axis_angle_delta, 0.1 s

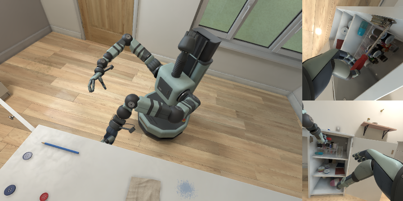R 549 -181 634, 11 79 -60, 88 20 43, 81, tips 13 -10 103, 18 89 104, 3 90 105, -11 90 102. L 701 215 690, 90 43 8, -10 3 99, 17, tips 10 -24 104, 20 -53 105, 5 -53 105, -8 -32 49. Camera 716 444 1333, -46 -43 -78, -80 57 17

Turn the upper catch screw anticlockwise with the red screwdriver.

right position: 0.0 0.0 0.0; rotation: -0.61 -0.79 -0.07 0.1
left position: -0.1 0.3 0.1; rotation: -0.61 0.80 0.00 5.2; gripper: 0.2; thumb: 0.5 -3.2 -1.4; index: -0.3 1.5 -0.6; middle: -0.1 1.6 -0.8; ring: 0.0 0.0 0.0
